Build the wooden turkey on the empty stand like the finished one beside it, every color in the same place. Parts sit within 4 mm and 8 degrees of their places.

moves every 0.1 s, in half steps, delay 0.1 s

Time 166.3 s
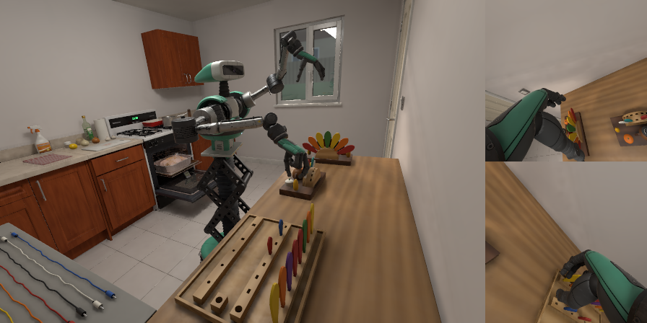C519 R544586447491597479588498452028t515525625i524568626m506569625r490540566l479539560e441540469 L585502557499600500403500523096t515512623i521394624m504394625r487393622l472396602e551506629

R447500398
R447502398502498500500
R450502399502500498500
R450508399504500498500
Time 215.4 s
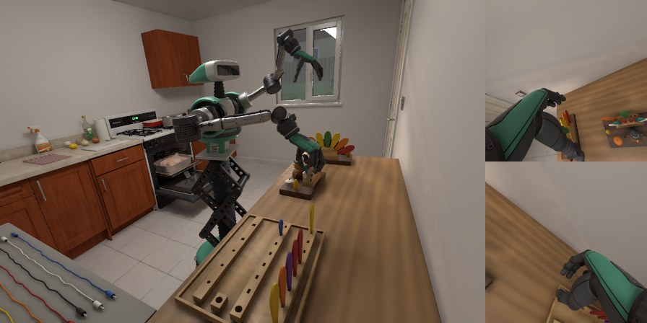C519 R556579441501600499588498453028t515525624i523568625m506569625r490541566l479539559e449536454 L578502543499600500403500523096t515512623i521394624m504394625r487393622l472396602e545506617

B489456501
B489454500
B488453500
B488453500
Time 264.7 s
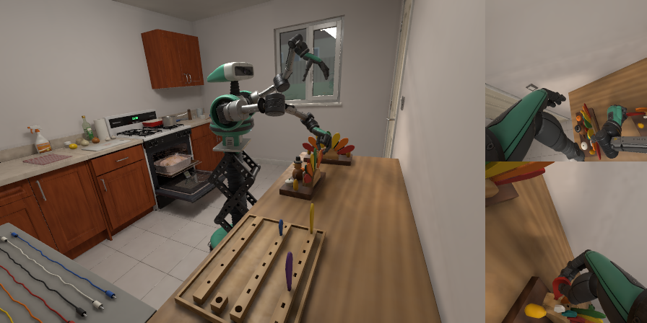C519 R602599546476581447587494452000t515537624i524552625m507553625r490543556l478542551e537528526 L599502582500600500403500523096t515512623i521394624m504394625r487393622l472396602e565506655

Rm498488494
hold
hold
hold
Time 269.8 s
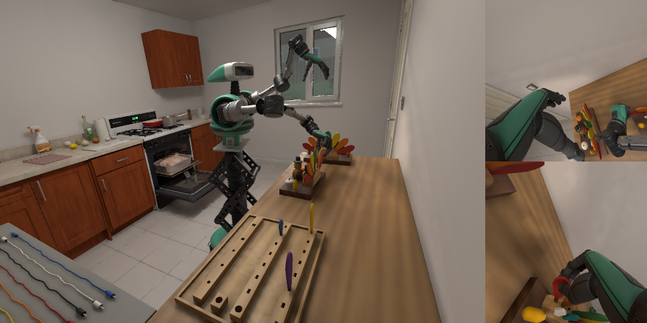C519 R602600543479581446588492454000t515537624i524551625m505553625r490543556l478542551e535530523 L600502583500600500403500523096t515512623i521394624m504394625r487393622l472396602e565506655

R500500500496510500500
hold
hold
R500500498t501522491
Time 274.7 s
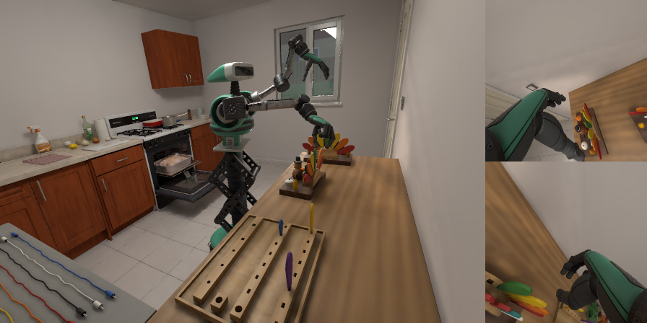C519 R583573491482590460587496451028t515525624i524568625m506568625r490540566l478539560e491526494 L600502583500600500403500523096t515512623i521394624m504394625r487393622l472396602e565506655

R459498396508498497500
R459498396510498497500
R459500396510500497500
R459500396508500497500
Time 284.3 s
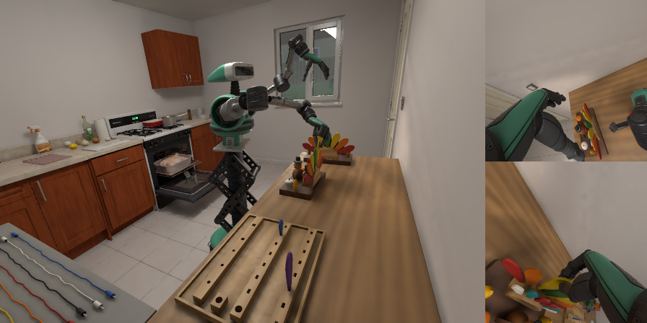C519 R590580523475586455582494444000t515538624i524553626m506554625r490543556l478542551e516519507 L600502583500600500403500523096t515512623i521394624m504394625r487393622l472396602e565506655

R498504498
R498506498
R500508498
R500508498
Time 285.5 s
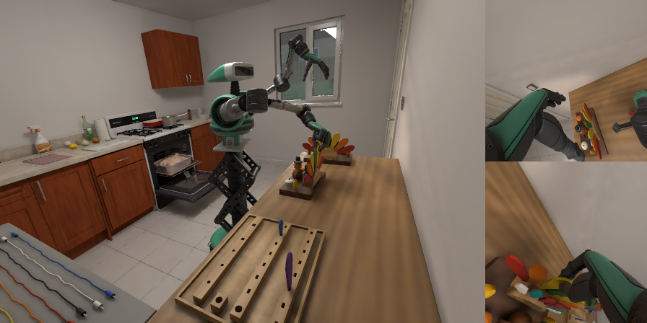C519 R589586522475586455583495444000t515538624i524553626m506554625r490543556l478542551e515521506 L600502583500600500403500523096t515512623i521394624m504394625r487393622l472396602e565506655

R498508496
R498508498
hold
hold
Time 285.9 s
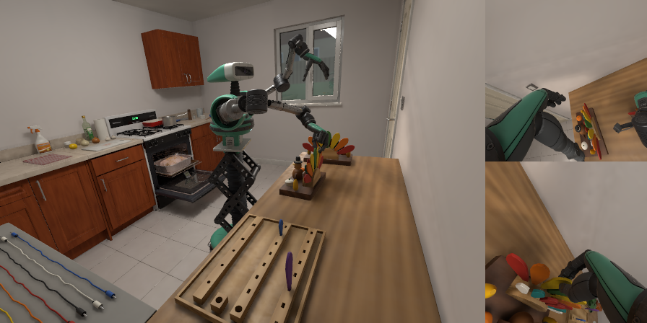C519 R588587521475586455583494444000t515538624i524553626m506554625r490543556l478542551e515522505 L600502583500600500403500523096t515512623i521394624m504394625r487393622l472396602e565506655

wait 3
Rt502513495i498493497m500494497
R500498500t501500500i500499500m500499500
Rt500499500i500501500m500501500
Rt500499500i500501500m500502500
Rt500499500i500502500m500502500
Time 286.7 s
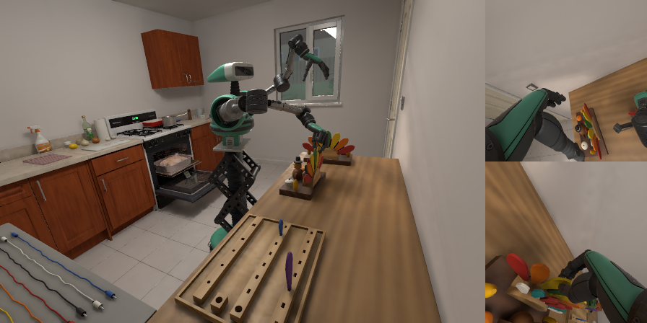C519 R588587521475586455583495444004t515536625i524554626m506555625r490543556l478542551e515522506 L600502583500600500403500523096t515512623i521394624m504394625r487393622l472396602e565506655

Rt500498500i500503500m500503500
R500496500t500492500i500512500m500508500r500499502l501498502
R500492502t500490500i500513500m500511500r500498506l500499503e500488504
R503480506i500510499r500499505l501498505
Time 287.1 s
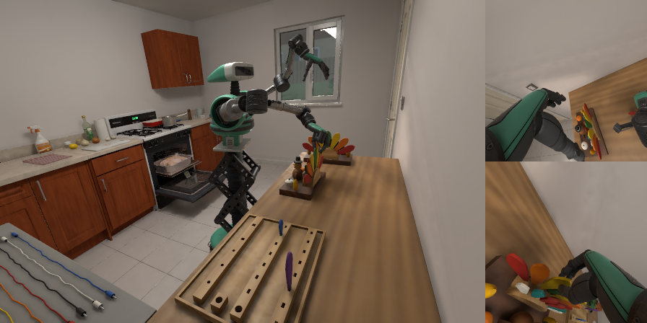C519 R588587521475586455583495444011t515533625i524559626m506560625r490542557l478542551e515522505 L600502583500600500403500523096t515512623i521394624m504394625r487393622l472396602e565506655

R505466511l500499503
R508458515r500500502
R506452515502500498500r500500502l500500502
R494446517507500495500r500500502
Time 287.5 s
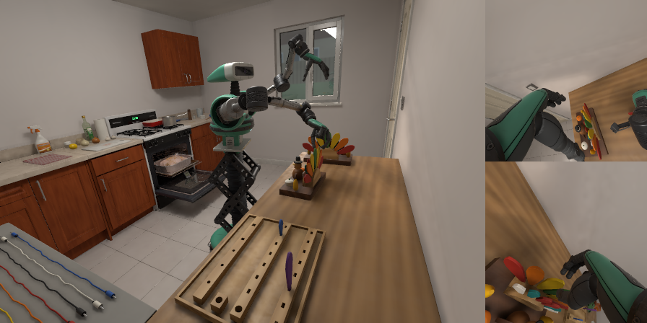C519 R590581523475586455583494444028t515525625i524568625m506568625r490541562l478540556e515518507 L600502583500600500403500523096t515512623i521394624m504394625r487393622l472396602e565506655

R478438517513500492500r500500502
R458432517521500489500r500500502l501500502
R442432517528500484500e425492465
R434436518530500484500r500499501
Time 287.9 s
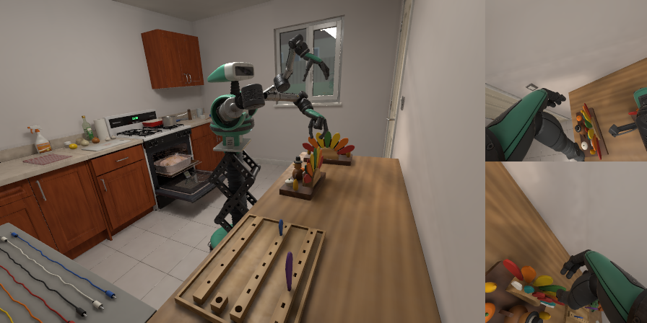C519 R586569527480591463582495443028t515525625i524569625m506568625r490541565l478540558e509516504 L600502583499600500403499523096t515512623i521394624m504394625r487393622l472396602e565506655

R437440516530500484500l500499501
R451454512525500489500
R469468508517500492500
R485484506
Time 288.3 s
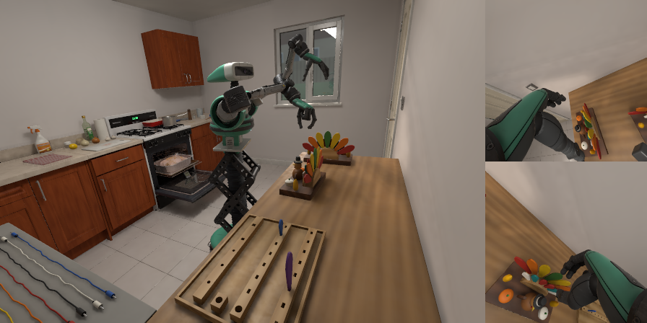C519 R574557531491598482582497443028t515525625i524569625m506568625r490540566l478539560e493517497 L599502583500600500403500523096t515512623i521394624m504394625r487393622l472396602e565506655

hold
hold
hold
hold
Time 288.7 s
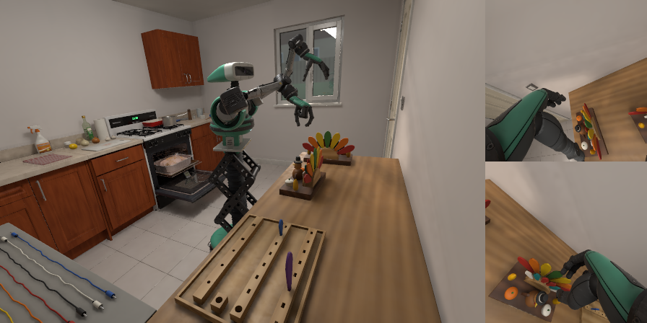C519 R572555532492599485582498443028t515525625i524569625m506568625r490540566l478539560e491518496 L600502583499600500403500523096t515512623i521394624m504394625r487393622l472396602e565506655

hold
hold
hold
hold
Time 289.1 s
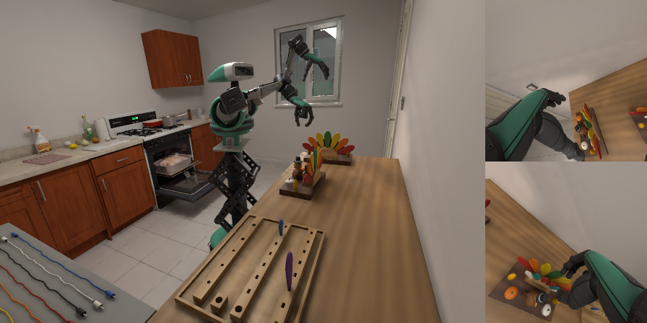C519 R572555532492599485582498443028t515525625i524569625m506568625r490540566l478539560e491518496 L599502583500600500403500523096t515512623i521394624m504394625r487393622l472396602e565506655

hold
hold
hold
hold
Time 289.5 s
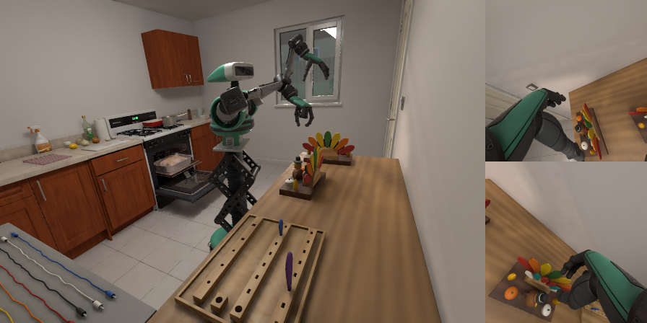C519 R572555532492599485582498443028t515525625i524569625m506568625r490540566l478539560e491518496 L600502583500600500403500523096t515512623i521394624m504394625r487393622l472396602e565506655

done
